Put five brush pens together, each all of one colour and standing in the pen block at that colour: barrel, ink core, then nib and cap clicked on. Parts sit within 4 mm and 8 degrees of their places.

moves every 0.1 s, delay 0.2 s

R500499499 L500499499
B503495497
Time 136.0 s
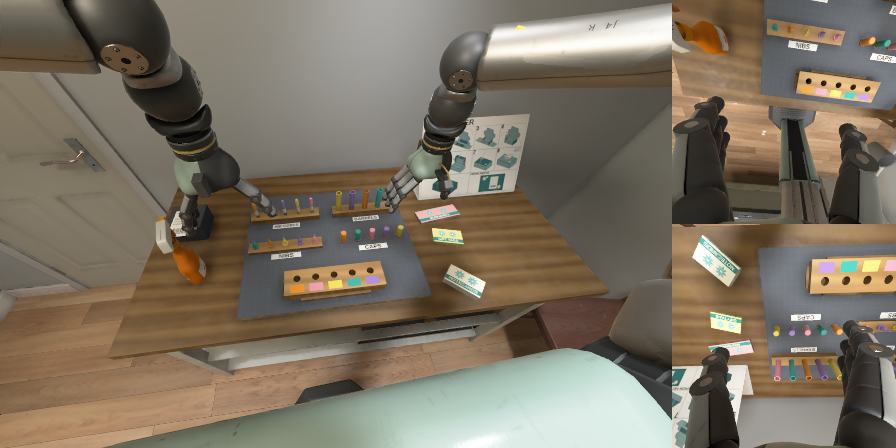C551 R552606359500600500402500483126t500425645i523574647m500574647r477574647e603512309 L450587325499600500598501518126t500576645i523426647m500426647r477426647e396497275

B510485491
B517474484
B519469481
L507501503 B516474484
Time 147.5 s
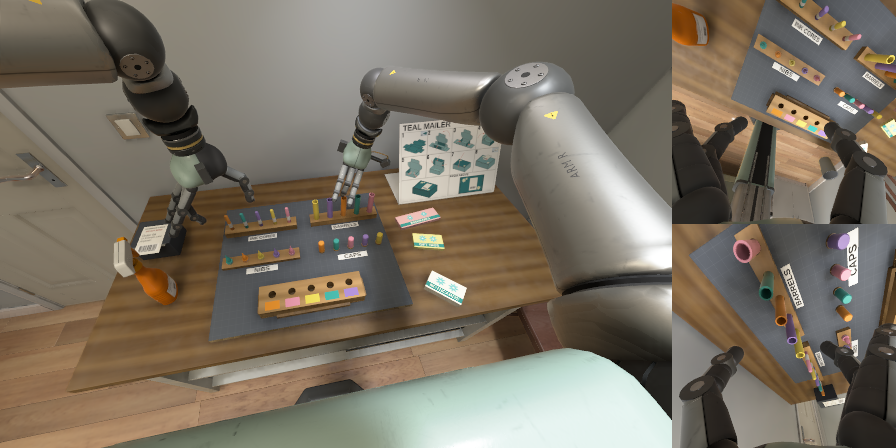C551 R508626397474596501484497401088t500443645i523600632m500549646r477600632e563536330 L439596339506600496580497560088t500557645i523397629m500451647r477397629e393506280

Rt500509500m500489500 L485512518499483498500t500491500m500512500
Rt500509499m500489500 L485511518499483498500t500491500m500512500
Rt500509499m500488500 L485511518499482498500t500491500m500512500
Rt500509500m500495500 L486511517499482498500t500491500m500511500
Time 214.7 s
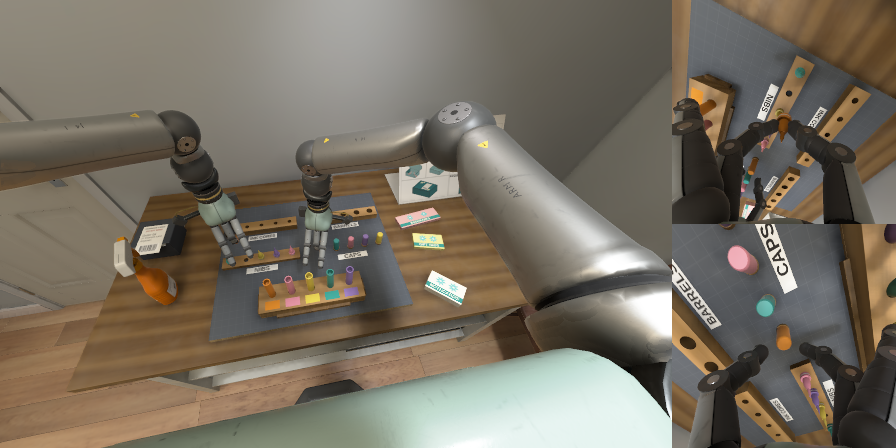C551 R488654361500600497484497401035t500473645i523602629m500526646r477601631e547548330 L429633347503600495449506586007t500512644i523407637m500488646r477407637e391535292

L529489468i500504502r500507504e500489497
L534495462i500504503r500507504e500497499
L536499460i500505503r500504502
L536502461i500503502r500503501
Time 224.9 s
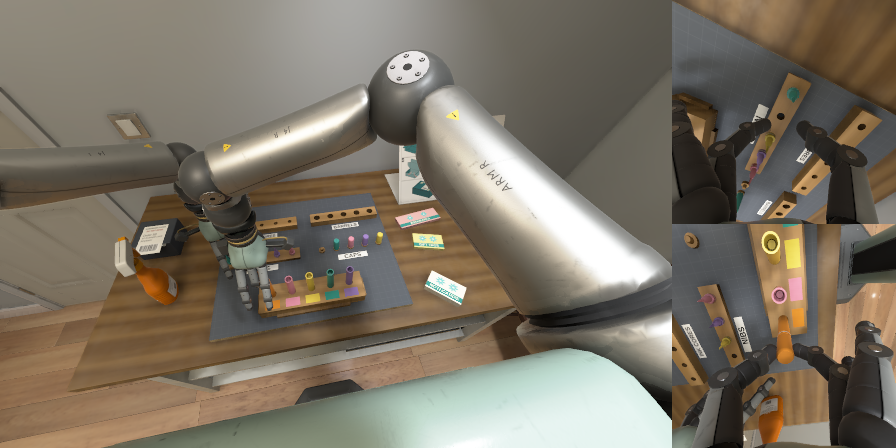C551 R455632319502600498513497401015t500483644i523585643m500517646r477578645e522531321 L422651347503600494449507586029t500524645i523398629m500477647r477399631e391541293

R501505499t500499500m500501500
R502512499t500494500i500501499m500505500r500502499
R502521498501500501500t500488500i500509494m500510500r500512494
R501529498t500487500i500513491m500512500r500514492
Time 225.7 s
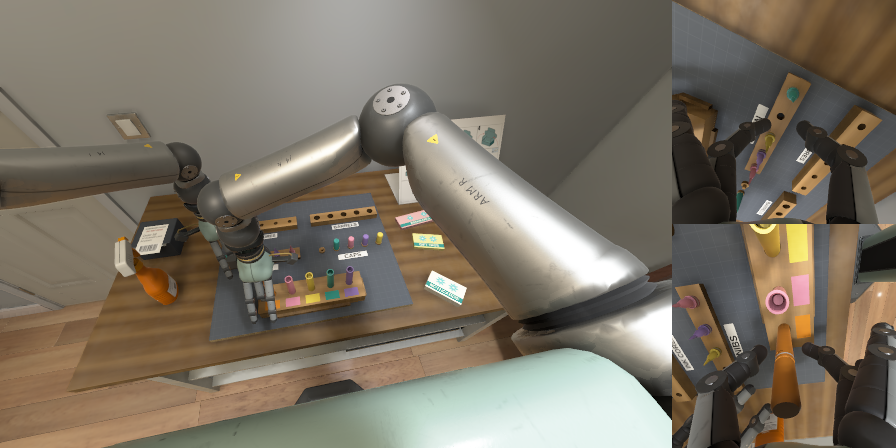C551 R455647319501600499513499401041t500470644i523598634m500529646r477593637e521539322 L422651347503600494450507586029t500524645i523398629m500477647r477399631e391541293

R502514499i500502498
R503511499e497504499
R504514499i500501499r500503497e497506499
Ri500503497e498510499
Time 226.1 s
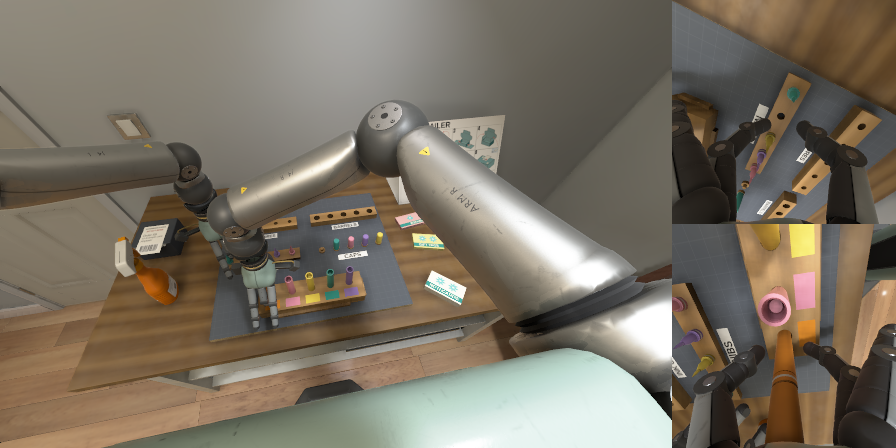C551 R455653319499600501513501401044t500468644i523601631m500530647r477599632e520544323 L422651348503600494449506586029t500524645i523398629m500477647r477399631e391541294

Le502500501
R503513500
hold
R504513498
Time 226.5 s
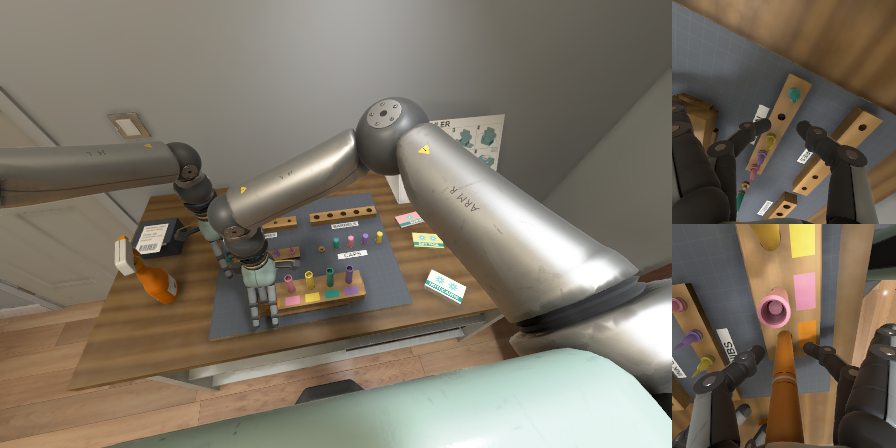C551 R455653320499600501513501401044t500468644i523600631m500530647r477600632e519544323 L422651348503600494449506586029t500524645i523398629m500477647r477399631e391540294

R504511498t500501501i500502498m500498500r500503497
R503503498t500504501m500495500
R501493499m500495500
R501479500499500499500t500505500m500495500
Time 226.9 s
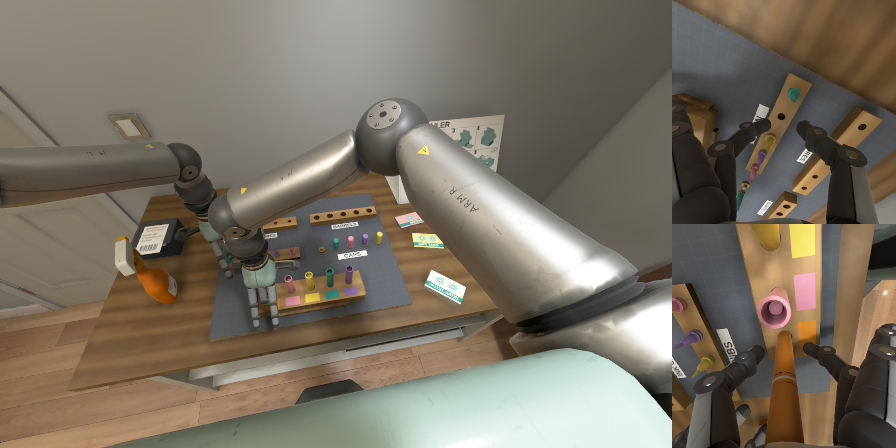C551 R455653319500600501513501401041t500469645i523600632m500529647r477599632e520543323 L422651348503600494449506586029t500524645i523398629m500477647r477399631e392540294

R501466499498500499500t500506500m500495500
R502461498499500499500t500506500m500495500
R502464498499500499500t500506500m500495500
R501473500499500499500t500506500m500495500
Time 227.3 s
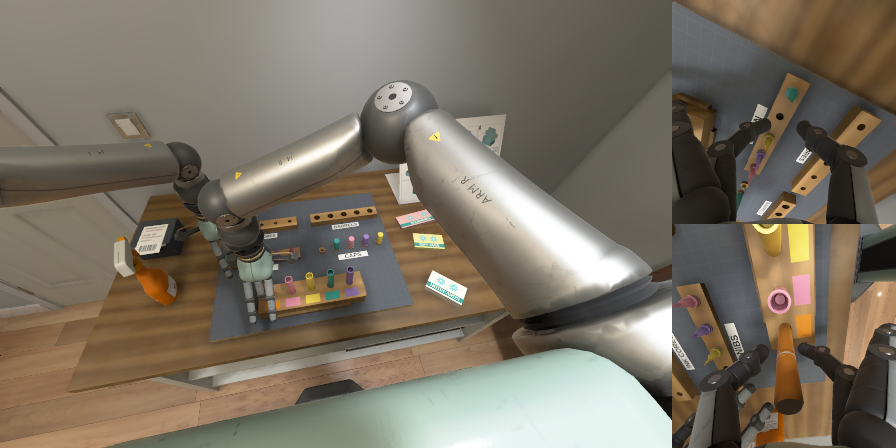C551 R455643319501600499513499401031t500474645i523600632m500523647r477599632e521539322 L422650347503600494450507586029t500524645i523398629m500477647r477399631e392540293

R501482501499500499500t500506500m500495500
R501490500t500506500m500495500
R501495499t500506500m500495500
Rt500506500m500494500
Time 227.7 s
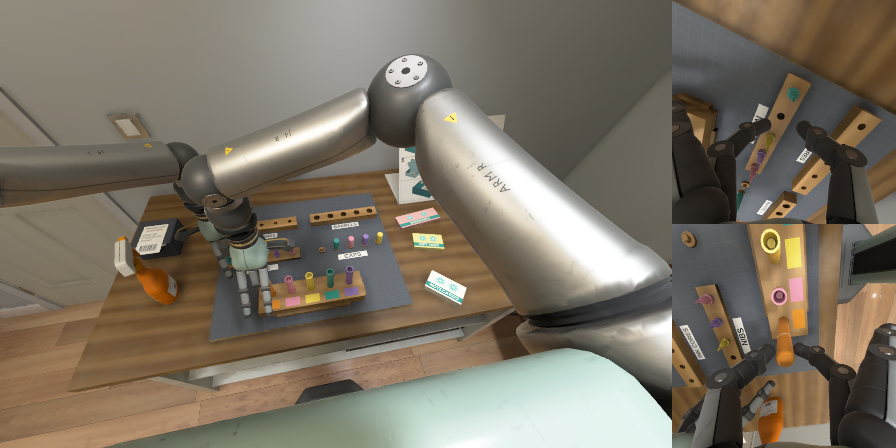C551 R455633319502600498513497401019t500481645i523600632m500518647r477599632e522532322 L422650347503600494449507586029t500524645i523398629m500477647r477399631e392540293

Rt500504498m500494497r500503497
Rt500508496i500499500m500485493r500501499
Rt500514493i500497503m500477489r500497502
Ri500494504r500495504
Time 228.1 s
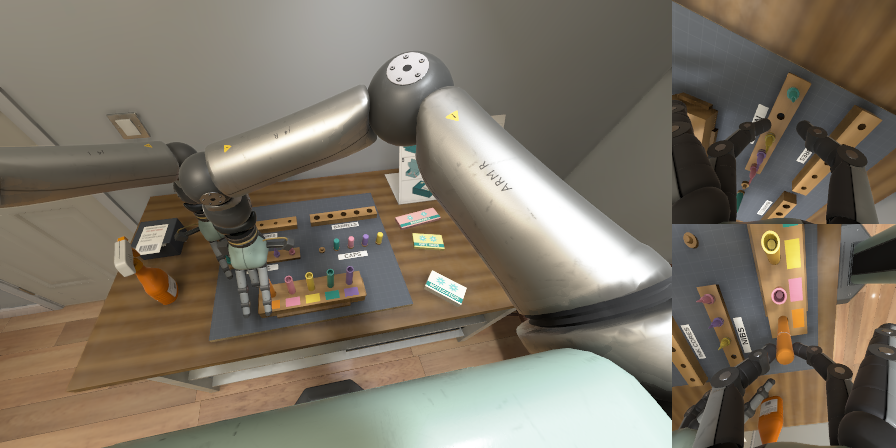C551 R455632319502600498513497401014t500484645i523599632m500515647r477598633e522531321 L422650347503600494450507586029t500524645i523398629m500477647r477399631e392540293

R501499499t500515494i500495504m500478490r500495504
R501495499t500514494i500494504r500497502 L501499499
R502492499i500493504r500498502
R502494499i500495503r500498501
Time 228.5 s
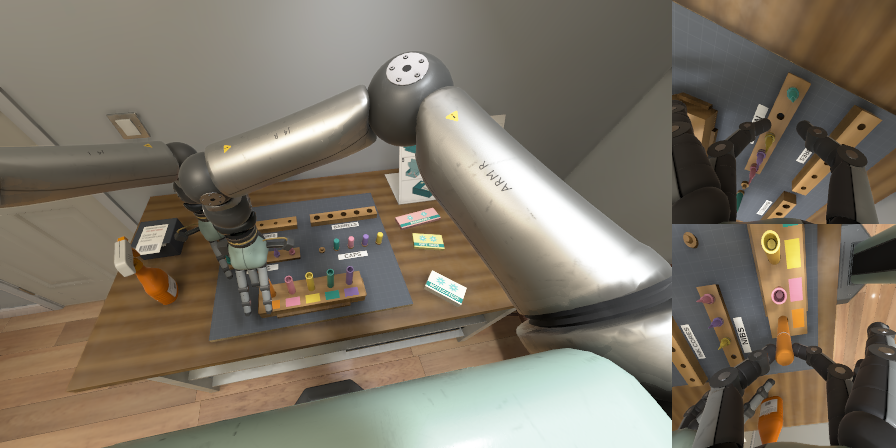C551 R455632319502600497513497401012t500485645i523592638m500515646r477591639e522531321 L422650347503600494449507586029t500524645i523398629m500477647r477399631e392540293

R501497499i500494503r500498501
Ri500494503
hold
Ri500494503
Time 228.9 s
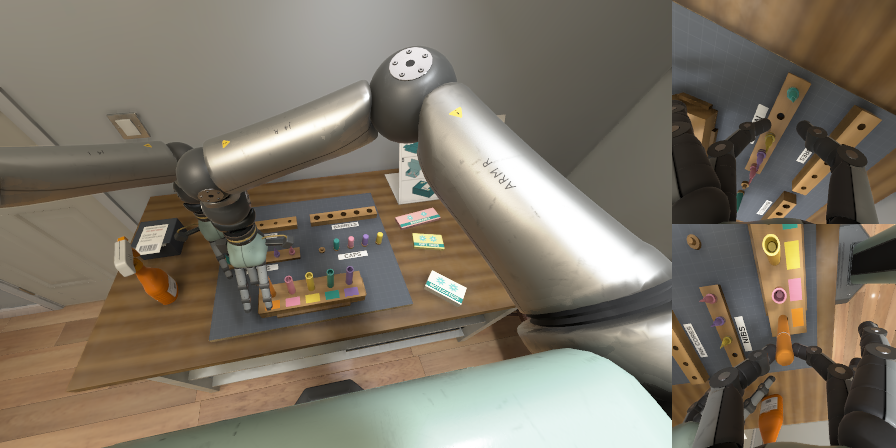C551 R455630319502600497513497401012t500485645i523586641m500515646r477586642e523530321 L422650347503600494449507586029t500524645i523398629m500477647r477399631e392540293

hold
R502502499t500507498i500499501m500488496r500503499
R503506499t500501500i500503499m500499500r500501500
R503507499t500499500m500501500
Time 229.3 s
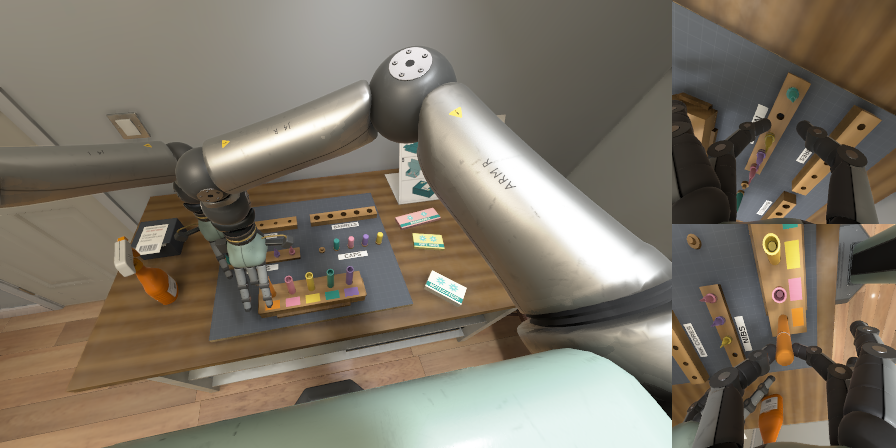C551 R455630319502600497513497401012t500484645i523579644m500515646r477584643e523530321 L422650347503600494449507586029t500524645i523398629m500477647r477399631e392540293

Rr500498501
Rt500499499m500500499
Rt500498499i500501499m500500499r500499500
Rt500494500i500505497m500504500r500504498
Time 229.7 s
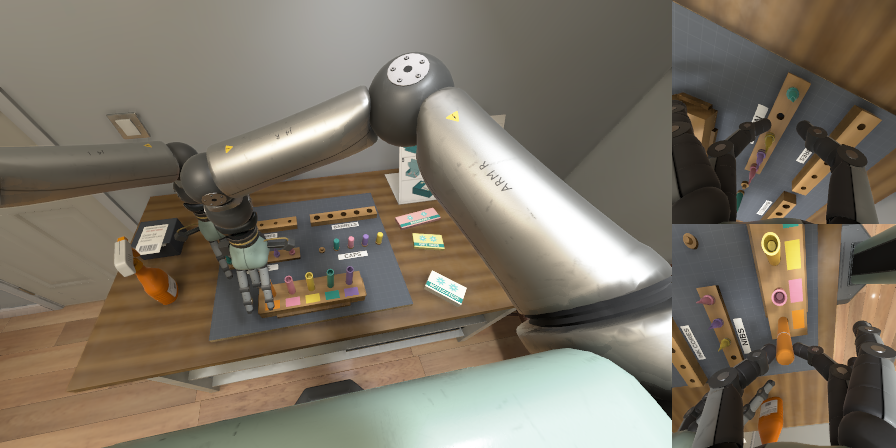C551 R456632319502600497513497401017t500482645i523583643m500517647r477583643e523531321 L422650347503600494449507586029t500524645i523398629m500477647r477399631e392540293

Rt500490500i500511493m500509500r500512492
R502495499i500513491r500512492
R502488499i500512491r500507495
R502481502500501500500i500510492m500502500r500510492
R505476507500502500500t500499500
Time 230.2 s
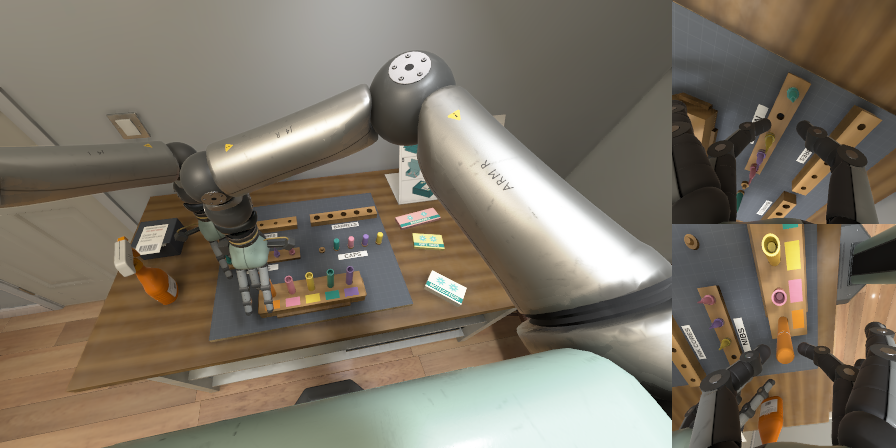C551 R456631319502600497513497401033t500474645i523593636m500525646r477592638e523531321 L422650347503600494450507586029t500524645i523398629m500477647r477399631e392540293

R510478518500503500500i500504497r500507494e510485500
R517486532500503500500
R521493542500504500500i500501499
R523498546500505501500
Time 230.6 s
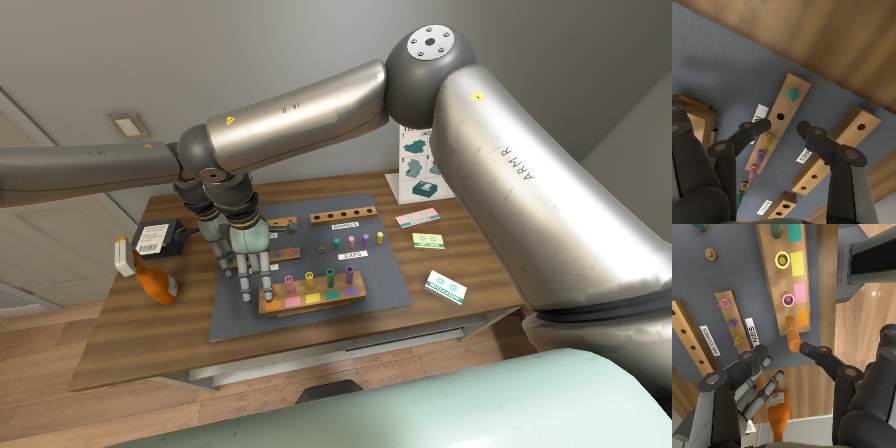C551 R459622327502600498509497400035t500472645i523602629m500526646r477601630e528525322 L422650347503600494449506586029t500524645i523398629m500477647r477399631e392540293

R524500547500505501500 L505499500
R524501543500505500500 L512498501
R527504538500504500500 L524497503
R530509532500504500500 L536497505
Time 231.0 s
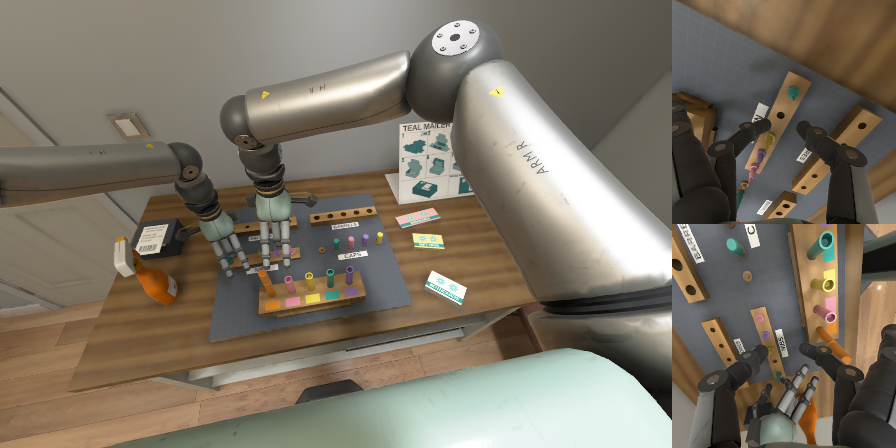C551 R469622347501600497502497400035t500472645i523602629m500526646r477602629e535525324 L424650348503600494450507586029t500524645i523398629m500477647r477399631e393540294

R535515526501504500500 L544497506
R540521520501505501500 L551497508
R543526514500505501500 L553497509
R544529509500505500500e529512506 L553498509
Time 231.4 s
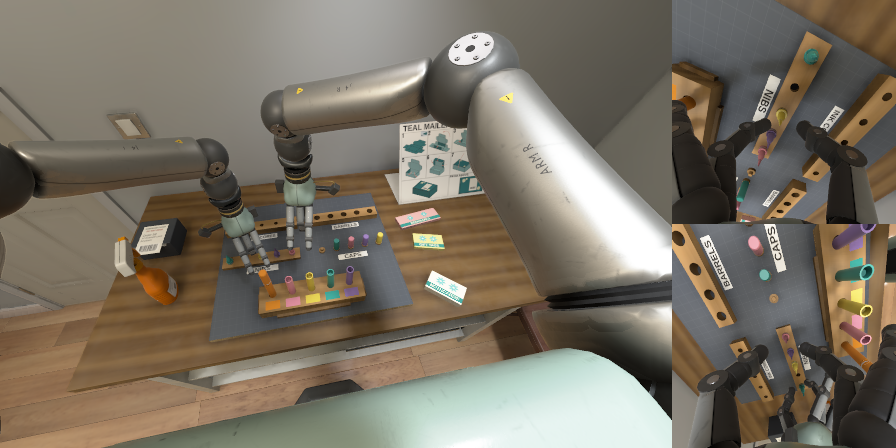C551 R483628360501600497495497400035t500472645i523602629m500526646r477602629e545529328 L442650351503600494450507586029t500524645i523398629m500477647r477399631e403542300

R544530507501505500500e530514505 L547504507501499500500
R543530506500505500500e531517504 L539512505
R539529505500504501500e527519503 L526516504
R533529505500504500500e521518502 L513516502
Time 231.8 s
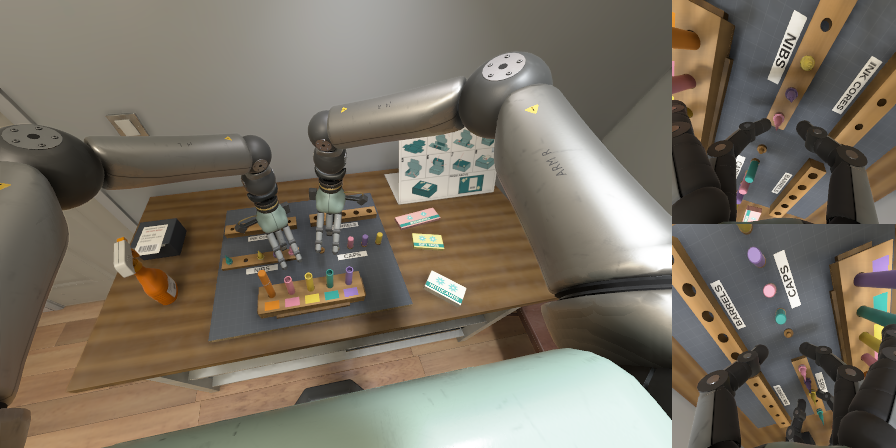C551 R501642364500600497488497401035t500472645i523602629m500526646r477602629e558535330 L461652355503600495449506586029t500524645i523398629m500477647r477399631e417545306

R525526503500503500500e512515501 L503511500
R512520501500502500500e504512501 L499505498
R504512499e498510501
hold
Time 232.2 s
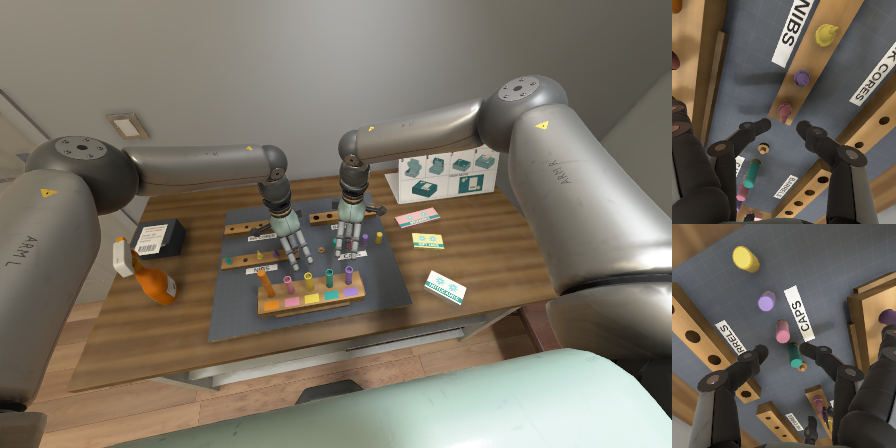C551 R512652366499600496484496401035t500472645i523602629m500526646r477602629e564540330 L465656355503600495449506586029t500524645i523398629m500477647r477399631e421548307

hold
hold
hold
hold
hold
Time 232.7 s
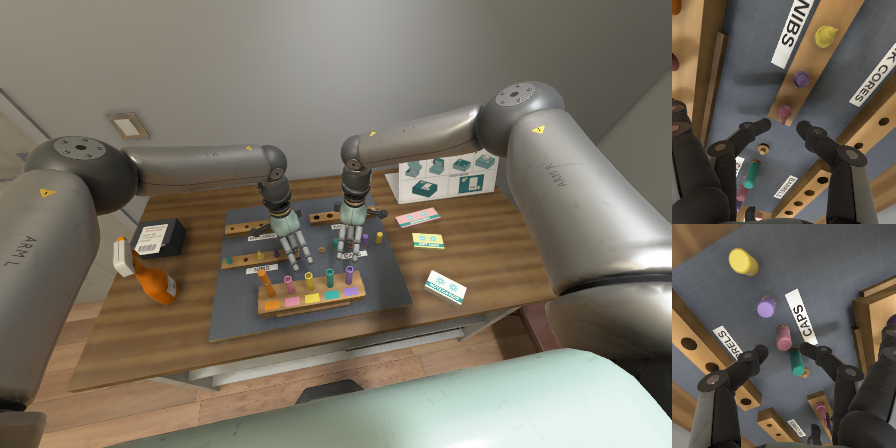C551 R512654366499600496483496401035t500472645i523602629m500526646r477602629e565542330 L465656355503600495449506586029t500524645i523398629m500477647r477399631e421549307

R498498498 L499500498
hold
hold
hold
L499504498t500498500m500503500r500498498
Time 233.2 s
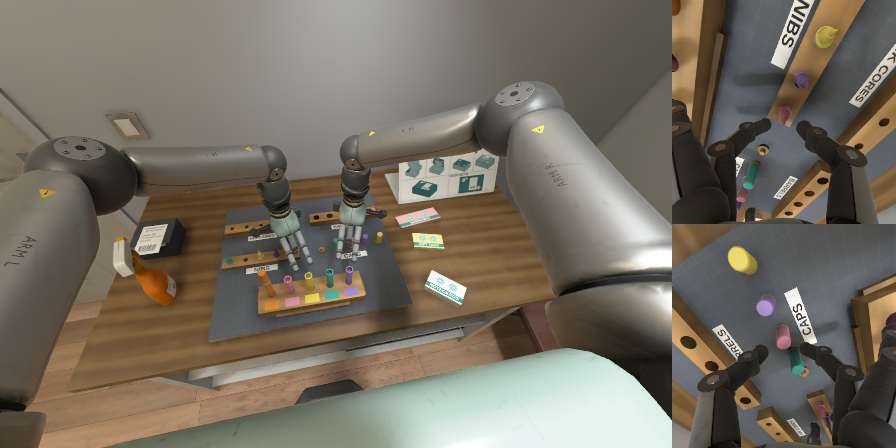C551 R512654366499600496483496401035t500472645i523602629m500526646r477602629e565542331 L465657355503600495449506586029t500524645i523398629m500477647r477399631e421549307

L498509497t500496500m500505500
L498511497m500505500
L499510498t500496501m500505500
L500507499t500496501m500505500
L500503499t500496500m500505500
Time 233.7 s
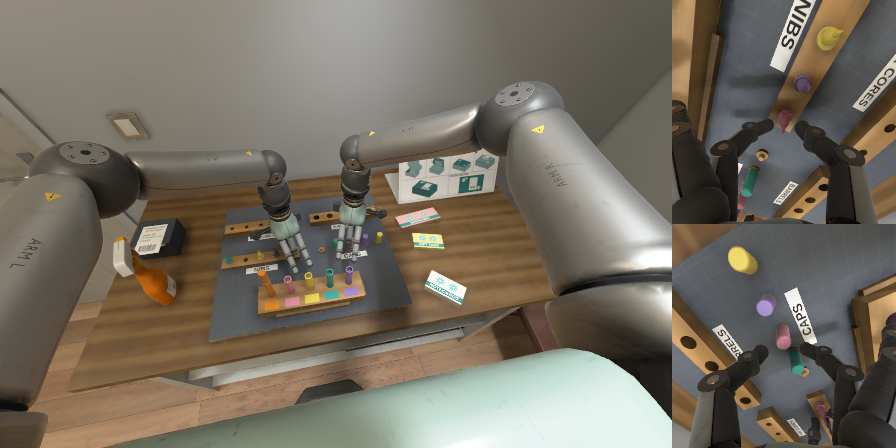C551 R512654366499600496483496401035t500472645i523602629m500526646r477602629e565542331 L464661355503600495449506586021t500521644i523398629m500482647r477400631e421552307

Lt500495500m500505500
Lt500494500m500505500
Lm500505500
L499498499t500498499m500504498
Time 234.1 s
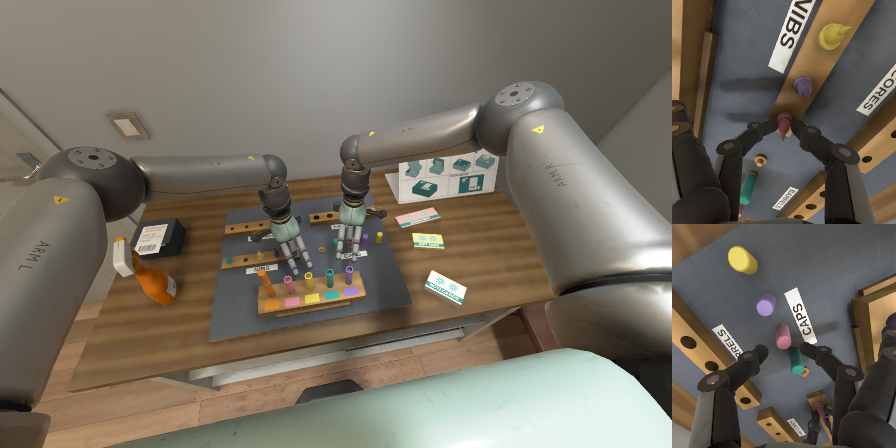C551 R512654366499600496483496401035t500472645i523602629m500526646r477602629e565542330 L464662355503600495449506586011t500516645i523398629m500487647r477400631e421552307

L499492499t500493496i500503503m500513494r500500499e503493501
L500484498t500488494i500506505m500520490r500503502
L501473498t500485493i500506505m500522489r500506505
L500464498i500506505r500505504
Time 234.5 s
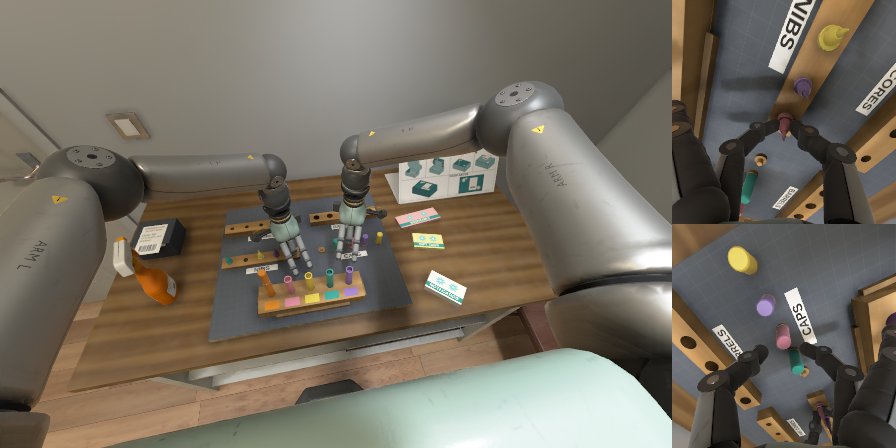C551 R512654366499600496483496401035t500472645i523602629m500526646r477602629e565542330 L464660355503600495449506586008t500515645i523399630m500489646r477402633e421550307

L500455499i500506505r500504503
L500452498i500507505
R500499499 L501455496r500503502
L501461493
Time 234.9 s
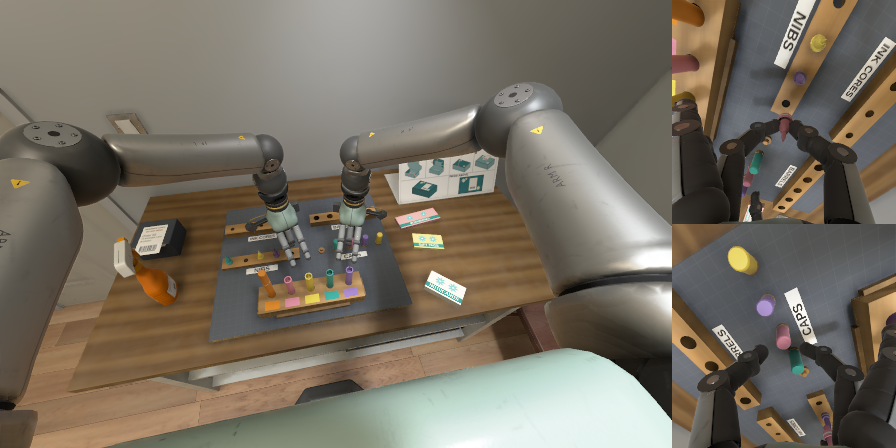C551 R512654365499600496483496401035t500472645i523602629m500526646r477602629e565542331 L464647355503600495449505586007t500514644i523405636m500489646r477408638e418542306

L503470484i500504503
L503477474499500500500i500505503r500501501
L505485464i500503502r500502501e486489492
L506491456i500501500r500501501e485492492
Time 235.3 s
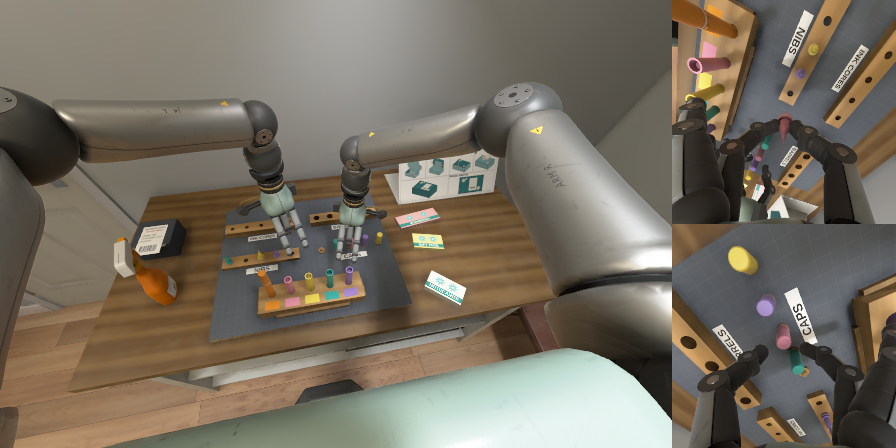C551 R512654366499600496483496401035t500472645i523602629m500526646r477602629e564542331 L465630352503600495449505586007t500514644i523411640m500489646r477411640e414532304

L507497451i500501500e484496492
L507502451e489492493
L506509458i500503502r500497498e495495496
L505514468i500504502
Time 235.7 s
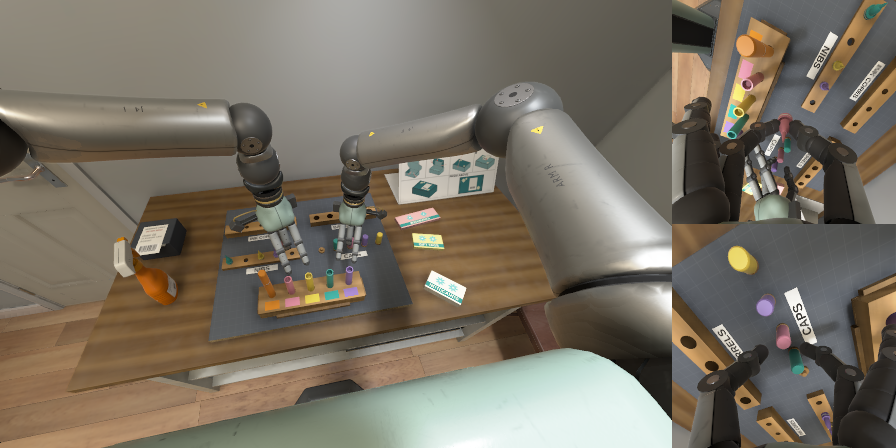C551 R512654366499600496483496401035t500472645i523602629m500526646r477602629e565542331 L468626332503600495449506586007t500514644i523415642m500489646r477414642e406527299

L503516480
L501514491
L500508497
Li500502501
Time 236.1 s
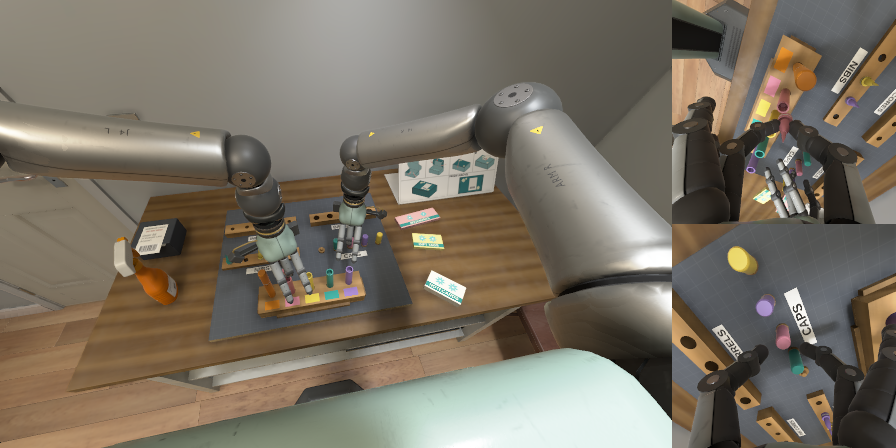C551 R512654366499600496483496401035t500472645i523602629m500526646r477602629e564542331 L469632320503600495449506586007t500514644i523419644m500489646r477413641e405529299

hold
hold
R501504499t500503500m500497500 L500501498
R502510499t500505500m500495500 L500502497499500501500
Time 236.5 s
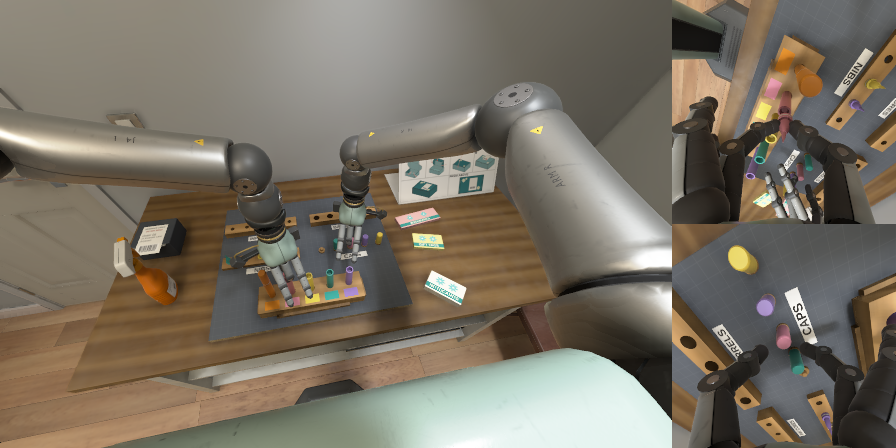C551 R512654366500600496483496401035t500472645i523602629m500526646r477602629e564542331 L469633320503600495449506586007t500514644i523420645m500489646r477413641e405530299

R501513498 L500504498
R501512498t500504500m500495500 L501506499
R501508499t500504500m500495500 L500507498
R500504499t500504500m500495500 L500507498
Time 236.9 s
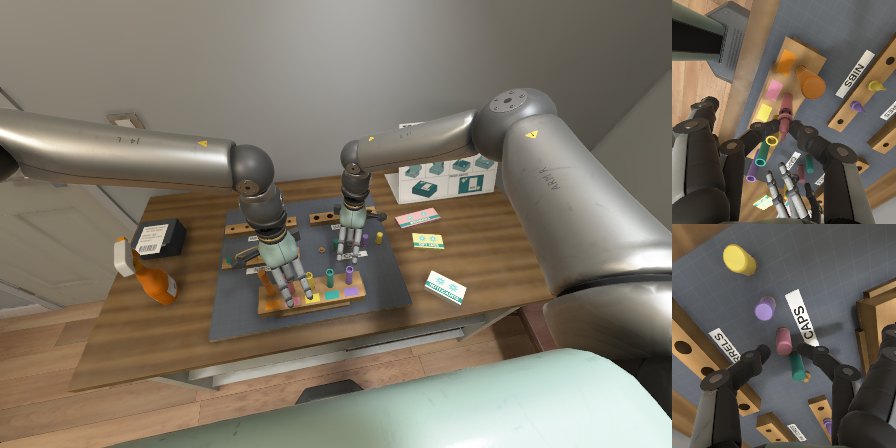C551 R512658366500600496483496401028t500476645i523602629m500522646r477602629e564545331 L469635319502600494449507586007t500514644i523421645m500489646r477413641e405531300

Rt500504500m500495500 L500506499
Rt500504500m500495500 L500504499
Rt500504500m500495500
Rt500500501m500499500
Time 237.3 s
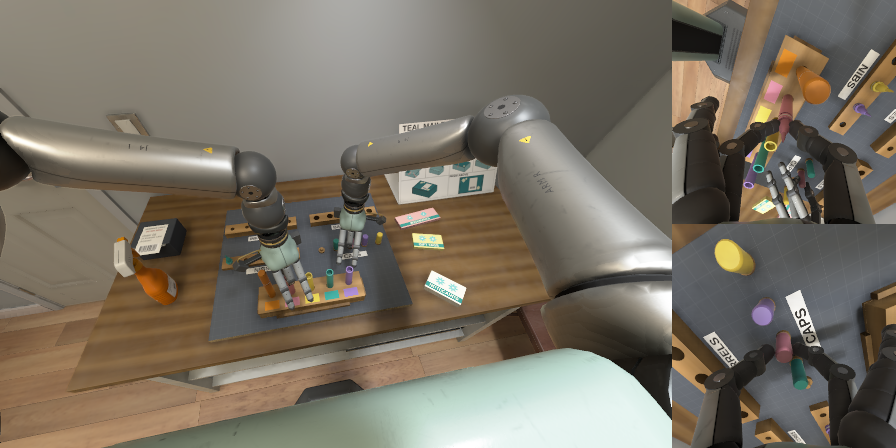C551 R512660366499600496483496401018t500480645i523602629m500516646r477602629e564546331 L469637319502600494449507586006t500514644i523421645m500489646r477413641e406533300

Rt500505498i500498502m500491496r500499501
Rt500511495i500496504m500483492r500496504
Rt500515494i500494505m500479490r500492506
Ri500494505r500493506
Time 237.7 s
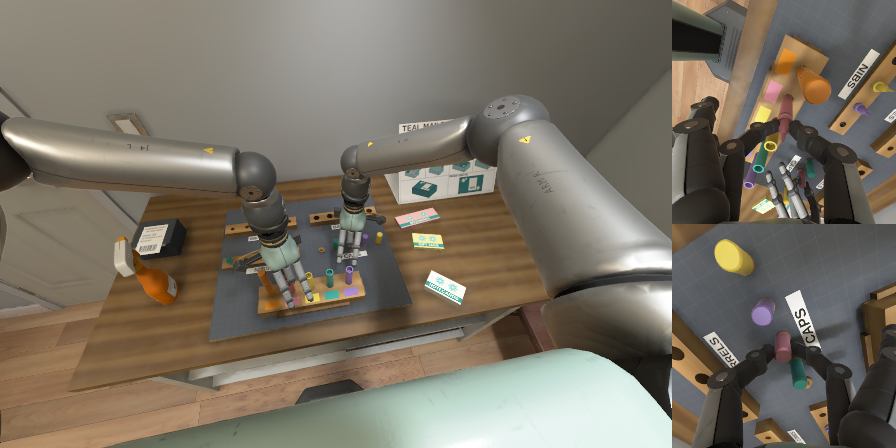C551 R512660366499600496483496401014t500482645i523601630m500514646r477602630e563546331 L469638320502600494449506586006t500513644i523421645m500489646r477413641e406533301

Ri500494505m500479490r500494505 L500504498
Ri500493505r500493505 L500507498
Ri500493505r500494504 L499510499
Ri500493504 L499512499
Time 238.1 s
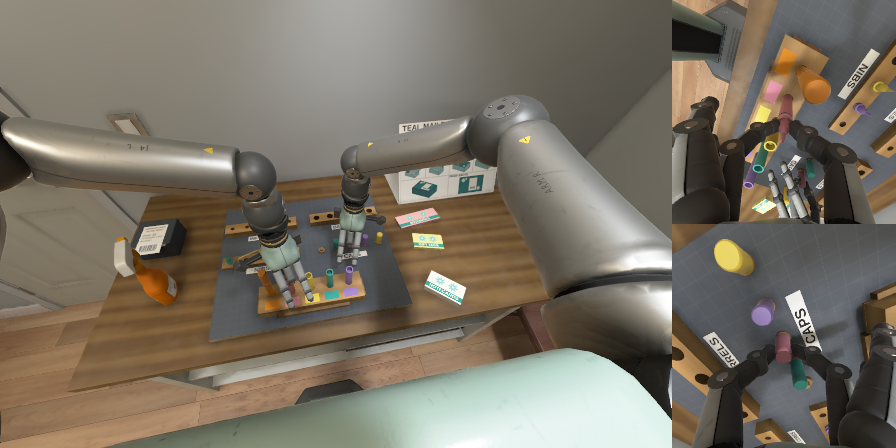C551 R512660366499600496483496401012t500483644i523596635m500513646r477595636e563546331 L470638320502600494449506586006t500513644i523421645m500489646r477413641e406533301

Ri500493504r500496503 L499513498
Ri500494504r500495503 L498513498
Ri500493504r500497502 L498509498
Ri500495502r500500499 L498504498
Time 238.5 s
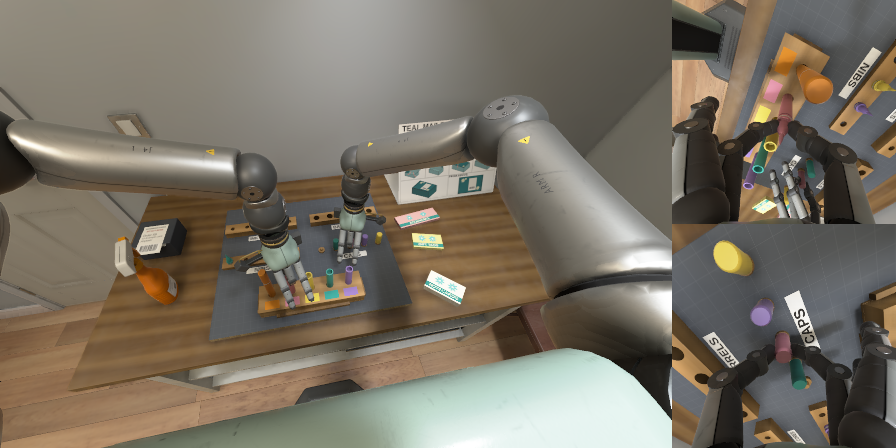C551 R512660366499600497483497401012t500483644i523586641m500513646r477588640e563547332 L470639320503600494449506586006t500512643i523421645m500488645r477413641e406534302

Ri500499500r500499500 L499499498
Ri500498500 L499495498
Ri500497501r500495502 L500494498
hold
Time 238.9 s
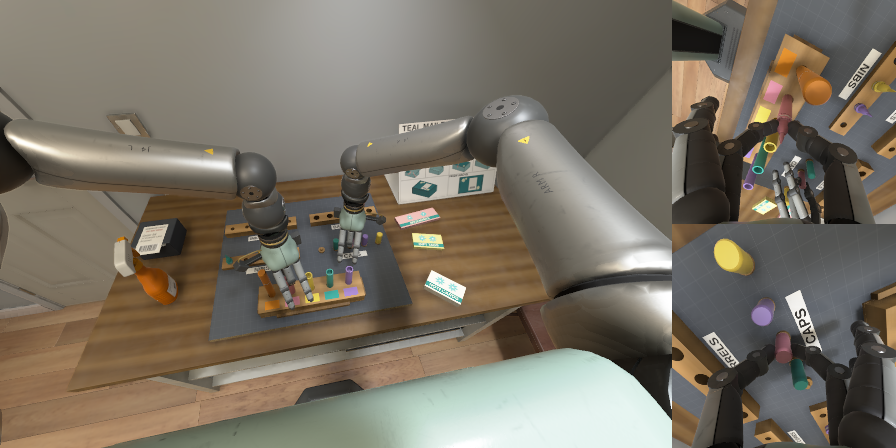C551 R512660366499600496484496401012t500483644i523581644m500513646r477585642e563547331 L469638320502600494449507586006t500512643i523421645m500488646r477413641e406533301

Rr500495502
Rm500479491r500496502
hold
hold
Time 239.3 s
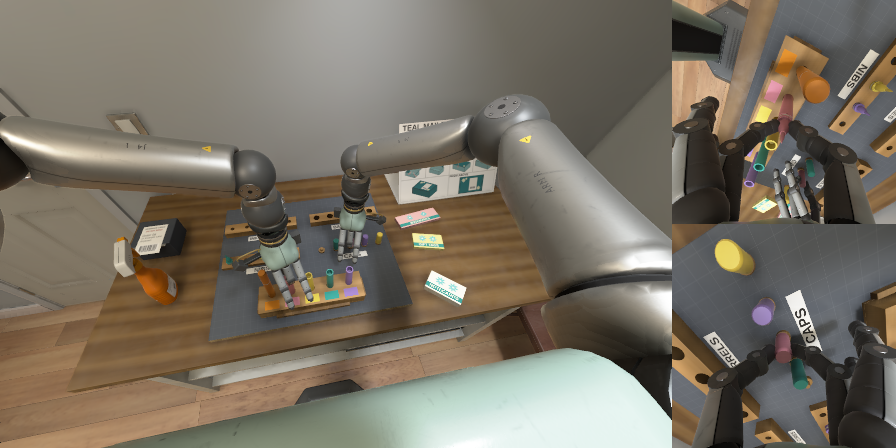C551 R512660366499600496483496401012t500483644i523578645m500513646r477579644e564546331 L469637319502600494449507586006t500513644i523421645m500489646r477413641e406532300

L499502500t500493497m500512495r500499499
L499505500t500499500m500501500r500499500
L500505499t500501500m500499500
L500502499r500499499
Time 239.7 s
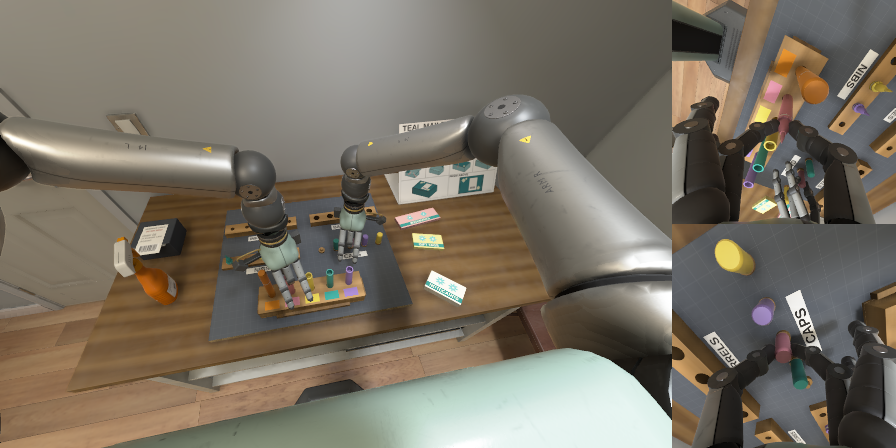C551 R512660366499600496483496401012t500483644i523578645m500513646r477578645e564546331 L469638320502600494449507586008t500513644i523421645m500488646r477414642e406533300

Lt500501500m500500499
R500498499 Lt500502500m500499500r500501501
R500491499 Lt500506500i500498499m500495500
R500482499 L500499499t500512501i500488493m500490500r500492494
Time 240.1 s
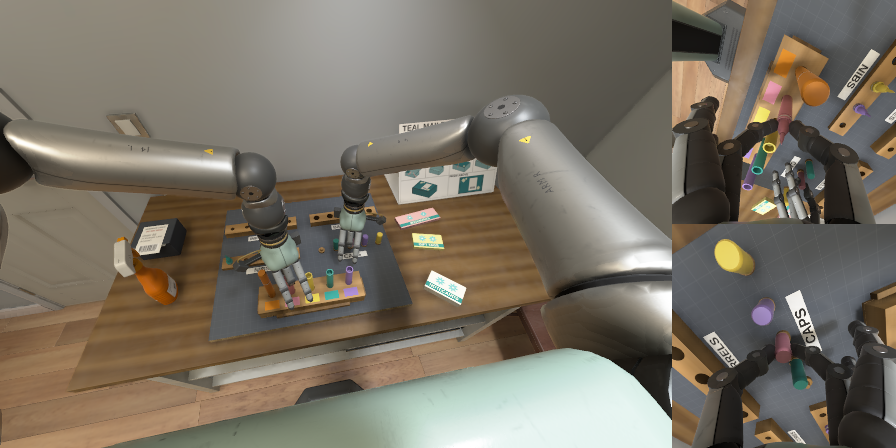C551 R512660366499600496483496401012t500483644i523578645m500513646r477577645e564546331 L469638320502600494449507586010t500514644i523421645m500486646r477414641e406533300

R498470498501498500500 L500492499t500513501i500483490r500489492
R493461498501497500500 L500483498t500507501i500483489m500495500r500491494
R484456496500496500500 L500473498t500501500i500489492r500493495e499482495
R475455493499495500500 L499468500t500499500i500494495r500492493e497478493
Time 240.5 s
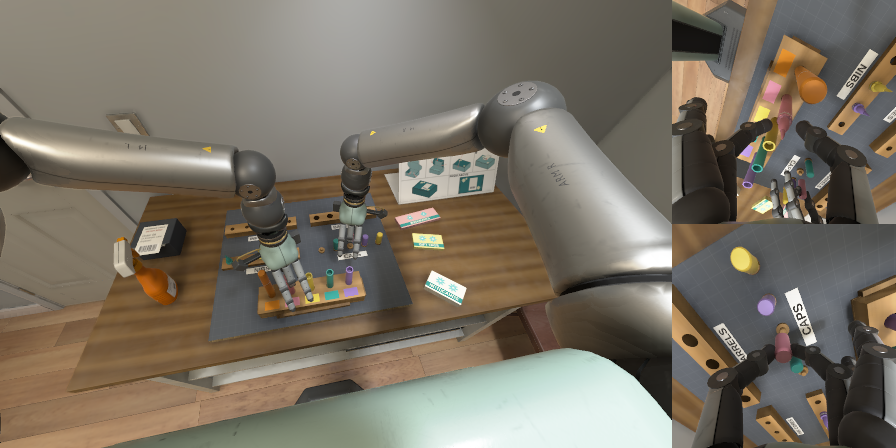C551 R512651365499600497485497401012t500483644i523578645m500513646r477577645e565542330 L469636320502600494449507586029t500525644i523408638m500478646r477408638e405533300

R467457492500494500500 L492471508i500496496r500494495
R463462491500494499500 L483479517i500496496
R463467488500495499500 L473489527r500496496
R465471484500495500500 L467496534i500498498
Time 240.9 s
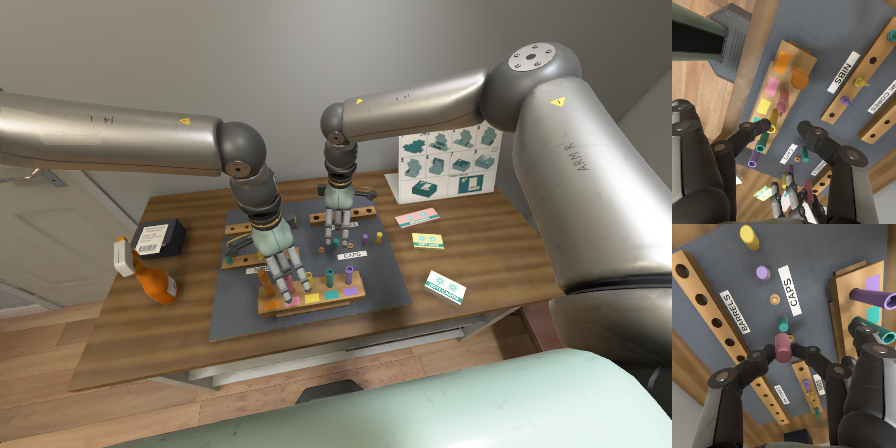C551 R500633363500600497493497400012t500483644i523578645m500513646r477577645e560531329 L467624322502600494449506586030t500525645i523401633m500477646r477401633e404525297

R468477477500495500500 L465498537501501499500r500497497
R472483470500495500500e481489495 L466499537
R475489462500495500500e485492496 L469505533i500495495r500496496
R478494457500495501500e487496497 L474512528r500496496
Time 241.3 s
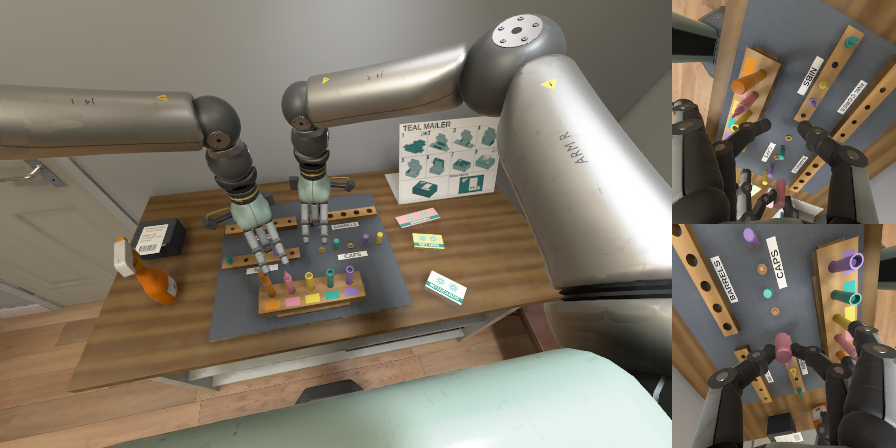C551 R484621353501600497501497400012t500483644i523578645m500513646r477577645e549523326 L451623339503600494450507586030t500525645i523403634m500477646r477400632e400524294

R479498453499495501500e487498497 L479522522
R479499452499495500500 L485531516
R480500455500495500500 L492540509e507523510
R483502460500496500500 L496546503e507527510
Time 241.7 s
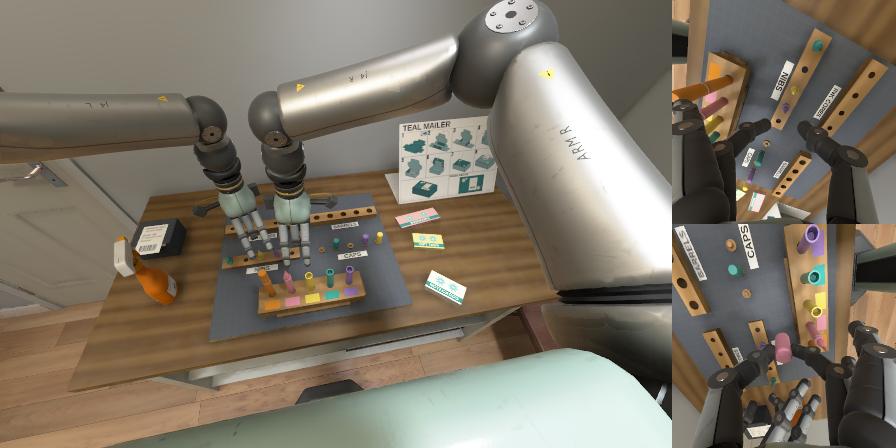C551 R474619334500600497509497400012t500483644i523578645m500513646r477577645e543521325 L442632350503600494450507586030t500525645i523402633m500477646r477400632e401530297

R489505471 L499546500e507528509
R494506482499499500500 L501541499
R498503492 L502530500
R500501497 L501519499
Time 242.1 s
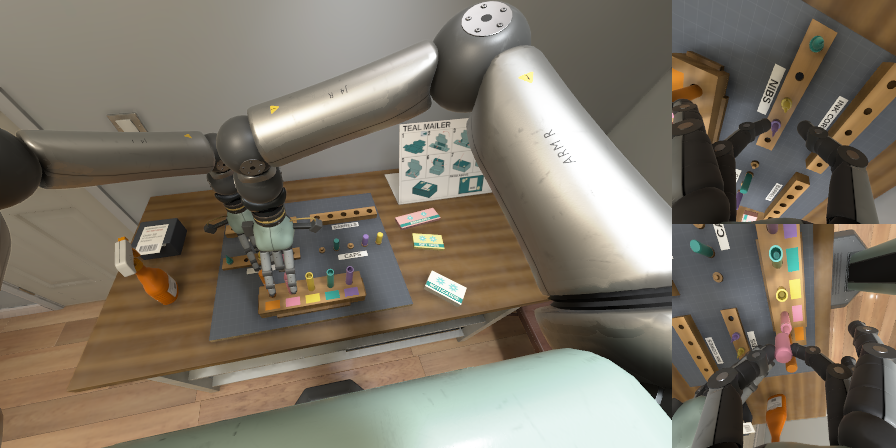C551 R469622321501600497513497401012t500483644i523578645m500513646r477577645e538522324 L441651351503600494450507586030t500525645i523402633m500477646r477400632e404541301

R501499499500500501500 L501508499
hold
R502499499
hold
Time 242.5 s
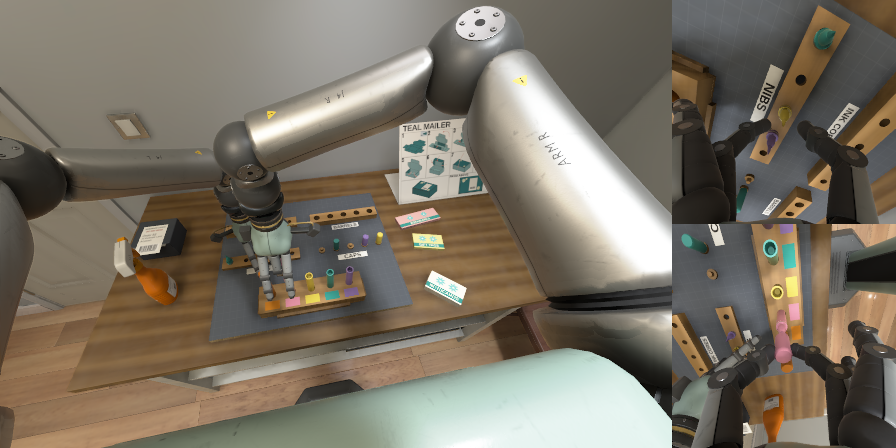C551 R468622321500600497513497401012t500483644i523578645m500513646r477577645e538523324 L441657351503600494450507586030t500525645i523402633m500477646r477400632e404545301

L501499499
hold
R502500499 L502499499
hold
R502500499 L502499499
hold
